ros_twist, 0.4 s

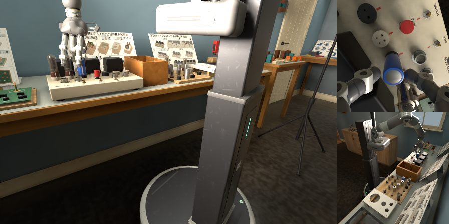R 562 238 962, 0 3 -100, -70 71 2, 41, tips 0 -33 176, 30 98 175, 0 31 178, -30 98 174. Base. Camera -289 625 1086, 57 -71 -41, -77 -64 4

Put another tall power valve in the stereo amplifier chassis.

twist: {linear: {x: -0.007, y: -0.043, z: 0.163}, angular: {x: 0.00, y: 0.00, z: 0.00}}
gripper: {position: 0.055}
thumb: {thumb_x: 0.000, thumb_y: -0.004, thumb_z: 0.000}
index: {index_x: 0.000, index_y: 0.041, index_z: -0.029}
middle: {middle_x: 0.000, middle_y: 0.004, middle_z: 0.000}
ring: {ring_x: 0.000, ring_y: 0.040, ring_z: -0.029}
cmd_vel: {linear: {x: 0.000, y: 0.000}, angular: {z: 0.000}}
